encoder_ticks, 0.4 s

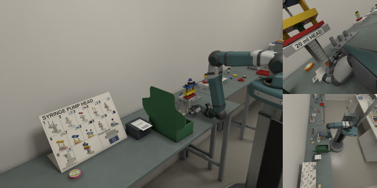R joints 76 89 107 -93 80, 214 -485 33, 75 -59 -29, -62 -79 0, 11, tips 17 29 106, 18 65 108, 6 44 69. Torso joints 778. Base. Camera 1110 591 763, -41 -82 -39, -89 46 -4
2918,3058,3268,995,2954,11,17,29,106,18,65,108,6,44,69,778,0,0,2048

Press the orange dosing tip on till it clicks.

2941,3050,3318,954,2954,9,18,29,106,18,64,108,6,43,73,778,0,0,2048
